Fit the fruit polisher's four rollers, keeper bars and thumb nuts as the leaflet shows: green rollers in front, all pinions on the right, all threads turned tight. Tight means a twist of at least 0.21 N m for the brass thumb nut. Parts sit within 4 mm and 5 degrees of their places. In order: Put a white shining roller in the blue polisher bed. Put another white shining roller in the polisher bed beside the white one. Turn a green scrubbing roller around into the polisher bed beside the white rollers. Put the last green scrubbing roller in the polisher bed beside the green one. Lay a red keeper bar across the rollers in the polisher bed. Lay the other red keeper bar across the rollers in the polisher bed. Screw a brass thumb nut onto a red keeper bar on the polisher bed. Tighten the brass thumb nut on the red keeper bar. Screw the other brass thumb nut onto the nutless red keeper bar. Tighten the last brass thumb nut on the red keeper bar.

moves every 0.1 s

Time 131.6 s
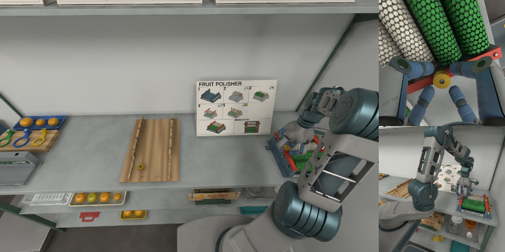C548 R614658359500600500407500464043t500469657i531500657m500531657r468500657e586556303

Rt500512500i489500500m500489500r511500500
Rr511500500
Rt500503498i495500498m500495498r506500498
Rt500509495i486500493m500486493r515500493
Rt500516491i477500487m500477487r523500487
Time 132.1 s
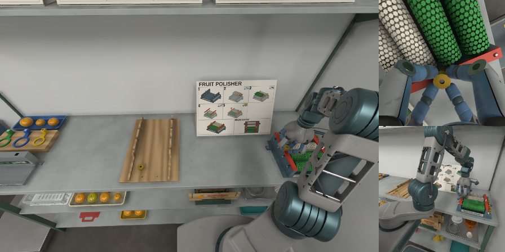C548 R614658359500600500407500464024t500478656i522500656m500521656r479500656e586556303

R500499500500502500500t500518490i473500485m500474485r526500485
R500499500500513500500t500519489i472500483m500473483r527500483
R500499500500528500500t500515492i477500487m500478487r522500487
R499499500500543500500t500516492i475500486m500476486r524500486
R499499500500553500500t500518490i472500483m500472483r527500483
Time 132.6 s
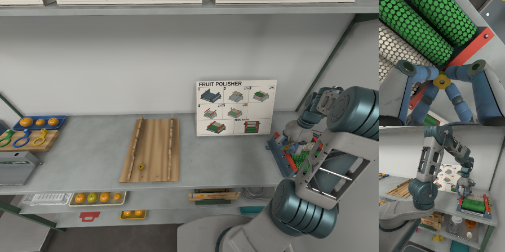C548 R614658359500600500401500512022t500479656i521500656m500521655r480500656e585556304

R499499500500558500500t500521488i468500479m500469480r530500480e497499501
R499499500500559500500t500522488i467500478m500468479r532500479
R500499500500559501500
R499499500500559501500
R499499500500559500500
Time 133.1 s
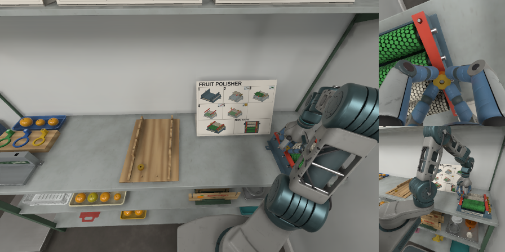C548 R614659359500600500464500593022t500480656i521500656m500520655r480500656e583555306

R499499500500559500500
R499499500500559500500
R499499500500559500500
R499499500500559500500
R499499500501559500500
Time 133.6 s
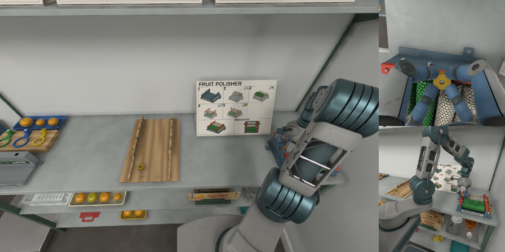C548 R614659359500600500566500575022t500480656i521500656m500520655r480500656e579555309

R499499500501559500500
R499499500500559501500
R499499500500559501500
R499499500500559500500
R499499500500559500500
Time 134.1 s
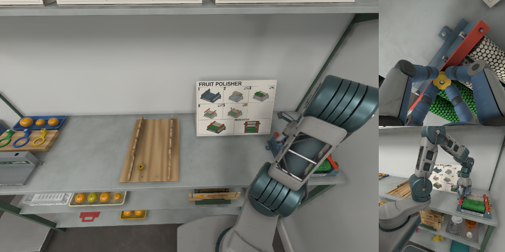C548 R614659359500600500597500476022t500480656i521500656m500520655r480500656e575555312

R500499500500559500500
R500499500501559500500
R500499500501559500500
R500499500500559500500e495500502
R500499500500559500500
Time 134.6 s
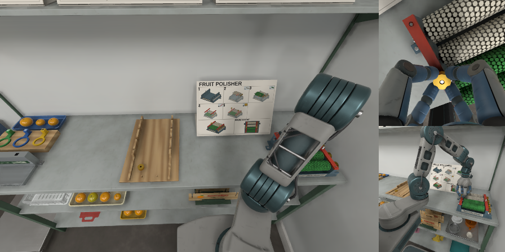C548 R614659359500600500524500403022t500480656i521500656m500520655r480500656e572555314

R500499500500559500500
R500499500500555500500t500521488i467499478r532499478
R500499500500534500500
R500498500500513500500
Rt500519489i470499480m501471481r529499481
